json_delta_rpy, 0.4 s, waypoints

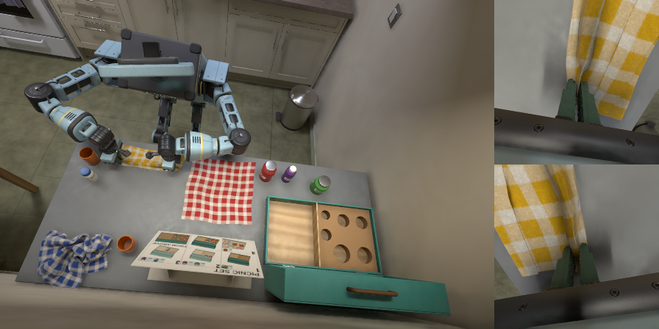R 512 -136 14, 0 0 -100, 100 3 0, 10. L 497 117 14, 0 -1 -100, -100 -3 0, 5. Base. Camera 957 390 1111, -44 7 -90, -13 98 13

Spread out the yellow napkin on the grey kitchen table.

{"right": {"position": {"x": -4.0, "y": -0.5, "z": -2.0}, "rotation": {"roll": -0.2, "pitch": 0.4, "yaw": -0.2}, "grip": 0.05}, "left": {"position": {"x": -4.0, "y": -0.5, "z": -2.0}, "rotation": {"roll": 0.5, "pitch": 0.4, "yaw": 0.1}, "grip": 0.07}, "base": {"forward": 0.2, "left": -0.4, "turn_left": 0.0}}
